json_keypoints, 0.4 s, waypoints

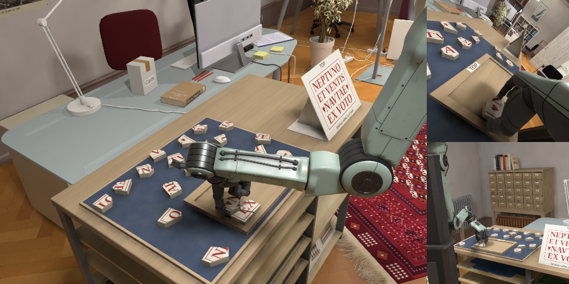R 497 -81 56, -1 0 -100, -35 -94 0, 34, tips 20 20 148, 20 92 150, 8 54 76, -13 52 68. Base. Camera 276 681 777, 27 -79 -55, -96 -29 -5
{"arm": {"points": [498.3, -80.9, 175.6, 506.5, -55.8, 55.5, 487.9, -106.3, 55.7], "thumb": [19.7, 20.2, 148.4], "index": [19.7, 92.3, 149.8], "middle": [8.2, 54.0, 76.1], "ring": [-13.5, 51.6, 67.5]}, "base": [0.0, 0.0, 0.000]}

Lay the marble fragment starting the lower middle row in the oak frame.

{"arm": {"points": [495.4, -78.8, 170.3, 501.1, -60.7, 50.3, 487.6, -97.1, 50.4], "thumb": [20.7, 38.1, 145.4], "index": [21.8, 74.3, 146.8], "middle": [8.3, 54.1, 76.2], "ring": [-13.5, 51.7, 67.5]}}
